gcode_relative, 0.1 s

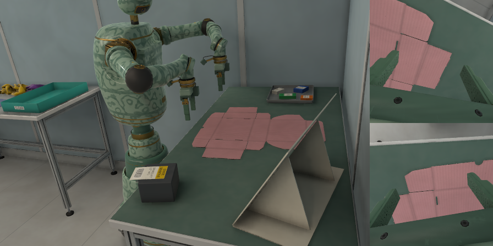R 340 -220 129, 0 0 -100, -1 100 0, 110. L 441 102 150, 0 0 -100, 0 100 0, 100. Base. Camera 650 -1434 595, -25 89 -38, 97 22 -12

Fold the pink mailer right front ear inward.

M100 (base) 10.4 -6.7 -0.9
